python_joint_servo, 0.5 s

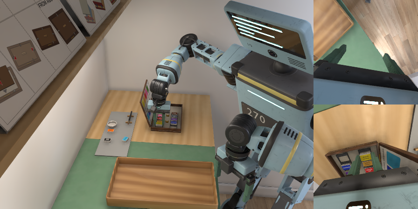R joints 72 99 -79 123 -100 68 -23, 287 -490 36, -2 -1 -100, 77 -64 -1, 31. L joints 117 38 -85 103 -81 99 -114, 470 168 244, 0 0 -100, 0 100 0, 110. Torso joints 466. Base. Camera 1054 619 949, -48 -71 -51, -83 56 1
right.servo_j([1.261, 1.722, -1.371, 2.141, -1.739, 1.184, -0.409])
right.gripper.move(0.031)
left.servo_j([2.049, 0.660, -1.475, 1.794, -1.412, 1.726, -1.988])
left.gripper.move(0.110)
torso.move(0.466)
base.move(0.000, 0.000, 0.000)

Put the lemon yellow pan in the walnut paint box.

right.servo_j([1.244, 1.705, -1.385, 2.128, -1.759, 1.161, -0.400])
right.gripper.move(0.000)
left.servo_j([2.049, 0.659, -1.475, 1.792, -1.413, 1.726, -1.989])
